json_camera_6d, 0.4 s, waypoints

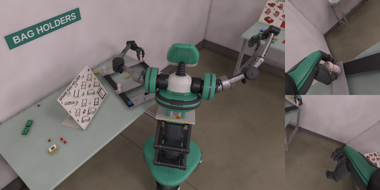R 855 -365 1870, 1 74 68, -39 -62 68, 45, tips 15 17 124, 21 76 125, 4 76 125, -13 77 122, -28 79 109. L -20 -355 2315, 1 74 67, -67 50 -55, 23, tips 16 -27 124, 24 -66 125, 6 -65 125, -10 -41 57, -21 -40 52. Base. Camera 1361, -2 -74 -67
{"right": {"position": [0.855, -0.365, 1.870], "rotation": [-0.922, 0.269, -0.279, -0.388, -0.621, 0.681], "gripper": 0.045, "thumb": [0.015, 0.017, 0.124], "index": [0.021, 0.076, 0.125], "middle": [0.004, 0.076, 0.125], "ring": [-0.013, 0.077, 0.122], "little": [-0.028, 0.079, 0.109]}, "left": {"position": [-0.020, -0.355, 2.315], "rotation": [0.743, 0.444, -0.501, -0.669, 0.505, -0.546], "gripper": 0.023, "thumb": [0.016, -0.027, 0.124], "index": [0.024, -0.066, 0.125], "middle": [0.006, -0.065, 0.125], "ring": [-0.010, -0.041, 0.057], "little": [-0.021, -0.040, 0.052]}, "base": [0.000, 0.000, 0.000]}

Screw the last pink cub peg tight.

{"right": {"position": [0.855, -0.365, 1.871], "rotation": [-0.922, 0.269, -0.279, -0.388, -0.621, 0.681], "gripper": 0.045, "thumb": [0.015, 0.017, 0.124], "index": [0.021, 0.076, 0.125], "middle": [0.004, 0.076, 0.125], "ring": [-0.013, 0.077, 0.122], "little": [-0.028, 0.079, 0.109]}, "left": {"position": [-0.019, -0.356, 2.317], "rotation": [0.035, 0.671, -0.740, -0.999, 0.031, -0.019], "gripper": 0.008, "thumb": [0.016, -0.049, 0.117], "index": [0.022, -0.056, 0.122], "middle": [0.006, -0.055, 0.122], "ring": [-0.010, -0.043, 0.056], "little": [-0.021, -0.041, 0.051]}, "base": [0.000, 0.000, 0.000]}
